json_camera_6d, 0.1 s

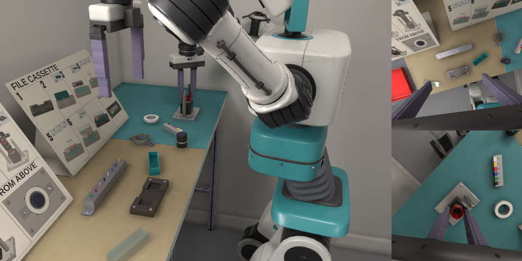R -35 -140 1320, -2 89 45, -91 17 -38, 36. L -162 -109 742, -2 90 44, 35 -41 84, 128. Base. Camera 1404, 2 -90 -44
{"right": {"position": [-0.035, -0.140, 1.320], "rotation": [0.415, 0.414, -0.810, -0.910, 0.169, -0.380], "gripper": 0.036}, "left": {"position": [-0.162, -0.109, 0.742], "rotation": [-0.936, -0.173, 0.306, 0.351, -0.410, 0.842], "gripper": 0.128}, "base": [0.000, 0.000, 0.000]}

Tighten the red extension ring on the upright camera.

{"right": {"position": [-0.035, -0.139, 1.320], "rotation": [0.772, 0.298, -0.561, -0.635, 0.332, -0.698], "gripper": 0.036}, "left": {"position": [-0.162, -0.109, 0.742], "rotation": [-0.936, -0.173, 0.307, 0.351, -0.410, 0.842], "gripper": 0.128}, "base": [0.000, 0.000, 0.000]}
